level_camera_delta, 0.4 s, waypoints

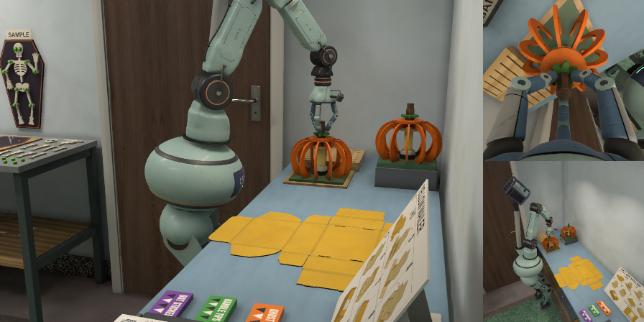R 284 337 1895, 0 100 0, -100 0 -6, 25, tips 0 -20 147, 19 11 148, -17 10 147. Base. Camera 1307, 0 24 97, 100 1 0

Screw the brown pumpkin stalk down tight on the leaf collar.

R500501500500559500499t500535477i460476466m538478467 B500500500
